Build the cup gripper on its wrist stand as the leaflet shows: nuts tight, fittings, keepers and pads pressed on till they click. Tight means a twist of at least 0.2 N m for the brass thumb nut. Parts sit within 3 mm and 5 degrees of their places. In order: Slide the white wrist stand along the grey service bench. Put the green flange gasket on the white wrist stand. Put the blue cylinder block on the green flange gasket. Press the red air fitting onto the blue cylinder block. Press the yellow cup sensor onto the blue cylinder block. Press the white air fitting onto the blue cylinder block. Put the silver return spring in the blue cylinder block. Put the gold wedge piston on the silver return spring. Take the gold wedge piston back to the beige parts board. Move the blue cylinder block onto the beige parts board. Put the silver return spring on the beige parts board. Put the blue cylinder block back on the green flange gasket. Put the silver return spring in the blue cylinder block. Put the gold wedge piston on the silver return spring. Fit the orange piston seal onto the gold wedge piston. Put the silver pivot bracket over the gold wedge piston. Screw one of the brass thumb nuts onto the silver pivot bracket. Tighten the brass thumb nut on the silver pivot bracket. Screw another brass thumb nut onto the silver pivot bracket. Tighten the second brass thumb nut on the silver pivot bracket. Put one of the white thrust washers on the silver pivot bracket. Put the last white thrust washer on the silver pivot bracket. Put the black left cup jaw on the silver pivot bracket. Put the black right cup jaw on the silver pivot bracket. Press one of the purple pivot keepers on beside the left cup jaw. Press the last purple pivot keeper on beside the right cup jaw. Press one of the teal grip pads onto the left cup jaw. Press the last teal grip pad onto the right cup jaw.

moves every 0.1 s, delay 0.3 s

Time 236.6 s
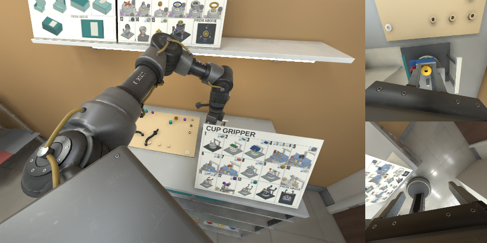C544 R633567269500600500572500430110e623496209 L538633378500600500558500582025e484536371 E544544

L500500500500559500500e498503501
L500500500499559500500
L500500500499559500500e498502501
L500500500500557499500
L500500500500500500500e500500500
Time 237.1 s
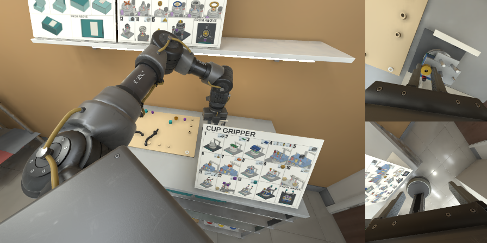C544 R633567269500600500572500430110e623496209 L538633378499600500598501482025e484535371 E544544

hold
hold
hold
hold
L500500500500500500500
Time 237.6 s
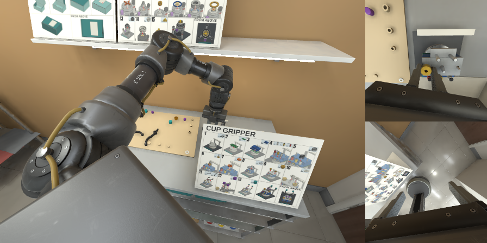C544 R633567269500600500572500430110e623496208 L538633378499600499592500461024e484535371 E544544

L500500500500503500500
L500500500500506500500
L500500500500509500500
L500500500500510500500
L500500499500510500500
L500500499500509500500
L500500500500506500500e499503501
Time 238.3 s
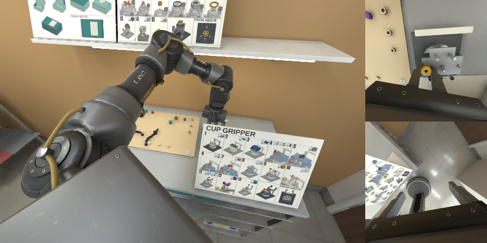C544 R633567269500600500572500430110e623496209 L538633378499600499589500454024e485535371 E544544

hold
L500500500
hold
hold
L500500500500504500500
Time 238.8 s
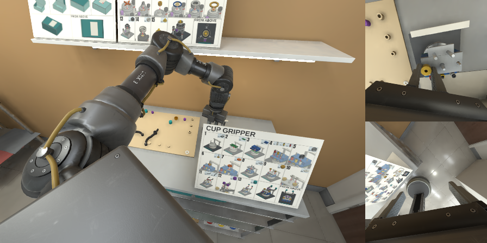C544 R633567269500600500572500430110e623496209 L538633378499600499584500446024e484535371 E544544

L500500500500506500500
L500500500500508500500
L500500499500508500500
L500500499500508500500
L500500500500507500500
L500500500
